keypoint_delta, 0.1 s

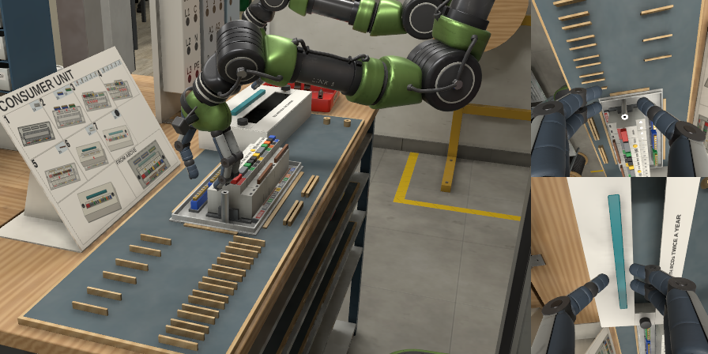R -36 487 1649, 0 100 0, 94 0 -35, 26, tips 0 -22 146, 12 21 146, -12 21 147. L -92 479 1059, 1 100 1, -83 0 55, 45, tips 0 31 146, 12 -30 147, -12 -30 146. Base. Camera 1509, 1 41 91, 100 -1 0

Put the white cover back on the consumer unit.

R500504500496501502505501499t500500500i500500500m500500500 L500500500496500503503500498t500501499i500500500m500500500 B500500500
